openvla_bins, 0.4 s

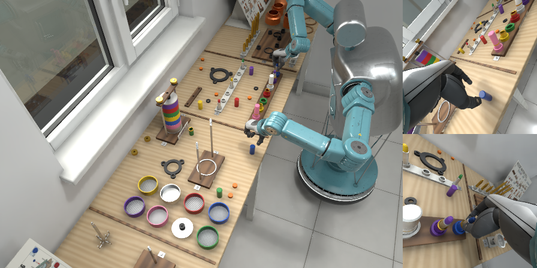R 398 -347 1718, 4 64 76, -50 -65 57, 0, tips 16 39 122, 15 62 125, 7 45 63. L 220 21 1381, 5 64 77, 64 57 -52, 25, tips 15 -19 124, 15 -75 126, 6 -44 74. Base. Camera 1177, -5 -64 -76

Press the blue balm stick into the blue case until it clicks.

128 126 126 128 128 128 1 126 122 136 126 135 137 128 128 128 128 134 136 128 128 128 58 128 126 128 128 130 128 128 128 128 128 128 128
